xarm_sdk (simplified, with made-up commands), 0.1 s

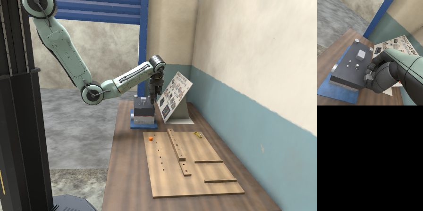R 456 386 962, 0 0 -100, -17 99 0, 15, tips 19 37 149, 31 71 150, 7 72 150, -13 52 67. Base. Camera 748 -782 1343, -20 92 -32, 97 23 7
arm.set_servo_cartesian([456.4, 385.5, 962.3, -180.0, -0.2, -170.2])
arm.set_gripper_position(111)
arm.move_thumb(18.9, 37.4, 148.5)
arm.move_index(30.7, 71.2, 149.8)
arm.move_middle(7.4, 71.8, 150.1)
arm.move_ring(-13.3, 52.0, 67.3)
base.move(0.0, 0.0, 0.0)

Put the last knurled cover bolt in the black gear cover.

arm.set_servo_cartesian([456.6, 385.1, 948.1, -180.0, -0.1, -170.2])
arm.set_gripper_position(3)
arm.move_thumb(19.6, 54.2, 143.6)
arm.move_index(29.2, 63.2, 147.0)
arm.move_middle(7.2, 63.8, 146.5)
base.move(0.0, -0.1, 0.0)
